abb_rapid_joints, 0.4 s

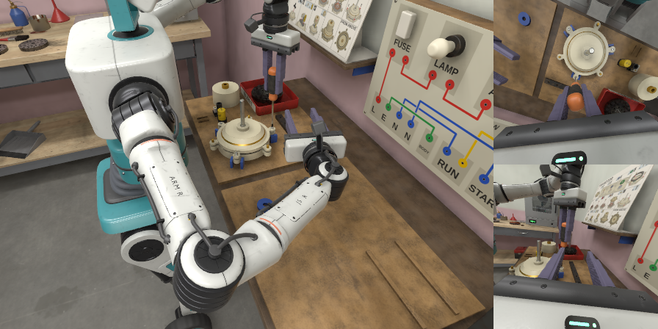R joints 19 81 -33 113 -9 45 -100, 426 -175 208, 28 96 -6, 96 -28 1, 56. L joints 109 10 -88 87 109 -96 -74, 424 -10 207, 0 -1 -100, -48 88 -1, 29. Torso joints 361. Base. Camera 68 -761 649, 25 70 -67, 94 -35 -2
T_ROB_R: MoveAbsJ [19.2,81.2,-33.1,113.5,-8.9,45.3,-99.9], vmax, fine, tool0;
T_ROB_R: g_MoveTo 55.5;
T_ROB_L: MoveAbsJ [109.4,10.5,-88.5,86.8,108.7,-95.6,-73.6], vmax, fine, tool0;
T_ROB_L: g_MoveTo 29.0;
Set_torso [360.8];
Set_base [0.0,0.0,0.0];

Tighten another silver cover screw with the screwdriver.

T_ROB_R: MoveAbsJ [19.2,81.1,-33.2,113.4,-9.1,45.4,-99.9], vmax, fine, tool0;
T_ROB_L: MoveAbsJ [106.0,10.3,-84.6,87.0,105.2,-98.7,-120.8], vmax, fine, tool0;
T_ROB_L: g_MoveTo 0.0;
Set_base [-0.1,0.0,0.0];
